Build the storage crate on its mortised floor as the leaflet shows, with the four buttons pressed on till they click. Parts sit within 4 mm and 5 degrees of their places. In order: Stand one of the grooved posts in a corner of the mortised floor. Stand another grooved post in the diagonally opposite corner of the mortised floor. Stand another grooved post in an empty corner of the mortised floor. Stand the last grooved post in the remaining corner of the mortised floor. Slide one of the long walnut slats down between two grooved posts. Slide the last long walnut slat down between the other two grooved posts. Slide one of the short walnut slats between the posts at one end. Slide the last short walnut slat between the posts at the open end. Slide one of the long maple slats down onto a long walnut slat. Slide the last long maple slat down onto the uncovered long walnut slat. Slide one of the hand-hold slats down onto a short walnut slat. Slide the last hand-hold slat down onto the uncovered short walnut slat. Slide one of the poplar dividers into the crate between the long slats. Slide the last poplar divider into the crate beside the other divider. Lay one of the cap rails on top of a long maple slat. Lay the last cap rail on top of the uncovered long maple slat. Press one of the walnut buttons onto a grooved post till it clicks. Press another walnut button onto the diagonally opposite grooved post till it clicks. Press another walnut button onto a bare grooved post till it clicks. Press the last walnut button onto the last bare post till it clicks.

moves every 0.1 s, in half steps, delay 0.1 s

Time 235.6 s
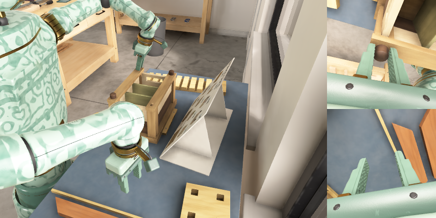C537 R476635345500600500448500414045e424565298 L469626496476597506476499403023e430559541

hold
hold
hold
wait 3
L500498500500500500521
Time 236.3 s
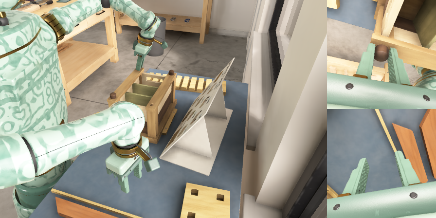C537 R476635345500600500448500414045e424565298 L469626496475597506475499403023e430559541

hold
hold
L497500501
hold
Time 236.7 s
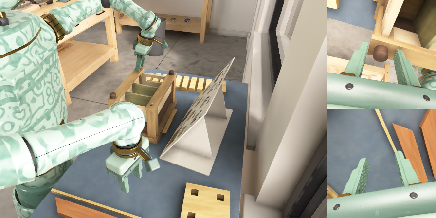C537 R476635345500600500448500414045e424565298 L469626496475597506475499403044e430559541

R504500491 L498494499
R512502479 L500486500
R527506456 L498468499
R541510431500498500500 L496450499
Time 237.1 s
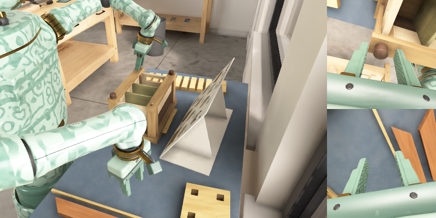C537 R479635341499600500448500414045e423566298 L469623496475597506476499403044e429558541

R550512413500494500500 L480444501
R555514407498488499500 L457452503
R556516405498484499500 L443470506
R556520408499482497500 L440490508
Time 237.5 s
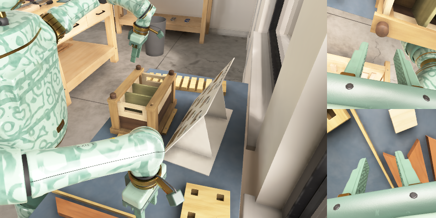C537 R490638323499600500455500411045e425568299 L462613496476597506475500403044e423555544

R554530411499482497500 L448502506
R551538412498482499500 L463506505
R545544424498484499500 L480506501
R535546444498488499500
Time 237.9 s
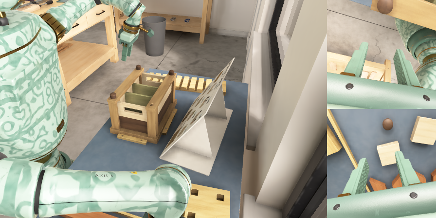C537 R501646305499600501466500406045e431574304 L454614497476597506475500403044e418557547

R521542464499492497500
R512532482
R504518493
hold
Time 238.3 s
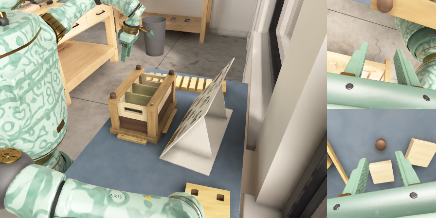C537 R504652300500600501469501405045e434579307 L454614497476597506475500403044e418557547

hold
R500502500
R500512500
R502526501
R502546501
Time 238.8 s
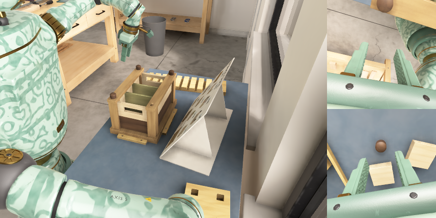C537 R504655300500600500469500405045e435581308 L454614497475597506475500403044e418557547

R501558503
R499554502
R498540499498500499500
R500528500
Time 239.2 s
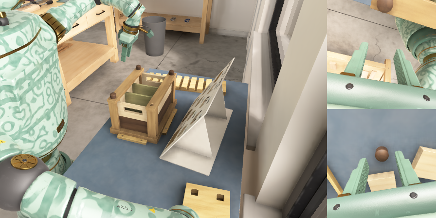C537 R504665300500600500469500405045e437588311 L454614497475597506475500403044e418557547

R499520502
R500510500
hold
hold
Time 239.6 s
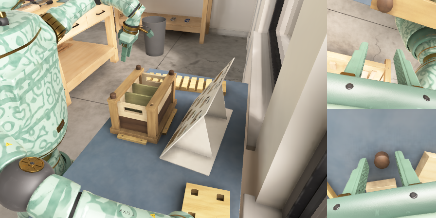C537 R504669300500600500469500405045e437589312 L454614497475597506475500403044e418557547

hold
R497498501500500500460
R497498501500500500460
R500500500500500500473
